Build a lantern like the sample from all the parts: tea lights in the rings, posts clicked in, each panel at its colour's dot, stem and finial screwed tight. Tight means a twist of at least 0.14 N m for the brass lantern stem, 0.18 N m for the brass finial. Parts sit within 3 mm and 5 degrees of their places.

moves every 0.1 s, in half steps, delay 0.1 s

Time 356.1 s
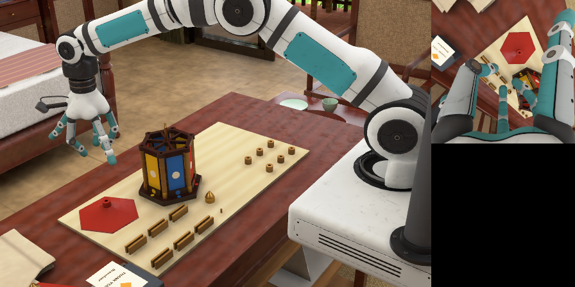C529 R422651531499600499563501578037t500472647i608465633m515521647r484521646l387464629e510562499

Ri504499496
hold
Ri503500498
hold
Ri504499496
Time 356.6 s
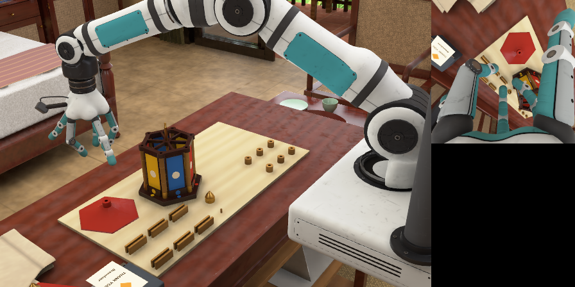C529 R422651531499600499563501578038t500473647i608465633m515521647r484522646l387464629e510562499

hold
R497504508
R494510519500502500500
R492522533500504500500
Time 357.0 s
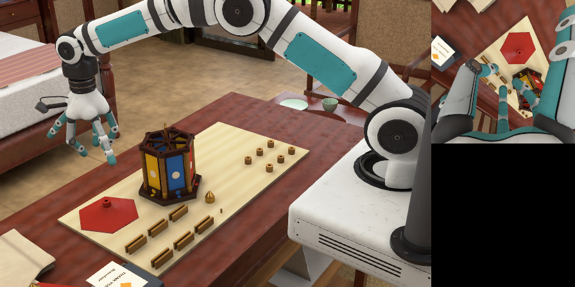C529 R422652531499600499563501578038t500473647i612464630m515521647r484522646l387464629e510563499

R492544545500506500500
R491568549500508498500
R490590545500508498500
R488602541500506500500
